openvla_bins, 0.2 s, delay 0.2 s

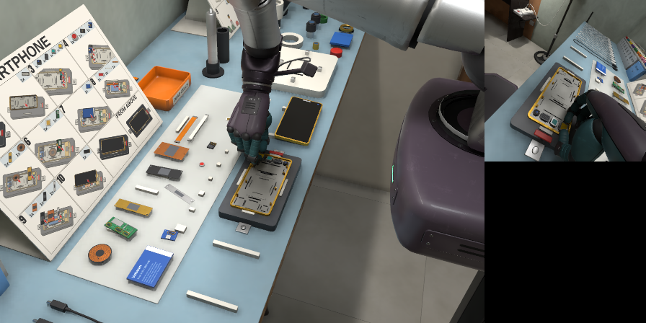R 36 -8 1000, 10 78 62, -35 61 -71, 5, tips 18 32 106, 18 60 108, 7 45 64, -10 42 58, -21 41 52. Camera 674, 1 -75 -66

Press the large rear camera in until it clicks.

128 125 126 128 128 128 18 128 129 128 128 128 128 128 128 131 128 128 129 129 126 130
